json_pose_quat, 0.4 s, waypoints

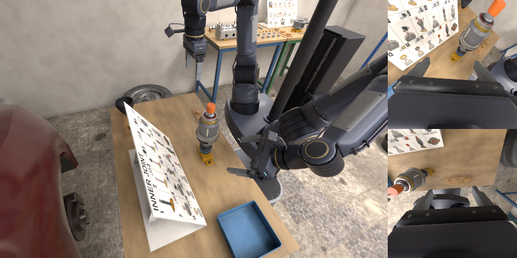R 383 -87 322, 0 0 -100, 8 -100 0, 96. L 326 256 202, 45 -64 -62, -68 -70 22, 110. Base. Camera 574 539 656, -22 -67 -71, -96 28 4
{"right": {"position": [0.383, -0.087, 0.322], "rotation": [0.001, 0.999, 0.042, 0.000], "gripper": 0.096}, "left": {"position": [0.326, 0.256, 0.202], "rotation": [0.251, 0.850, -0.297, 0.355], "gripper": 0.110}, "base": [0.000, 0.000, 0.000]}

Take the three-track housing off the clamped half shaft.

{"right": {"position": [0.384, -0.087, 0.322]}, "left": {"position": [0.335, 0.204, 0.185], "rotation": [0.333, 0.715, -0.395, 0.471]}, "base": [0.000, 0.000, 0.001]}
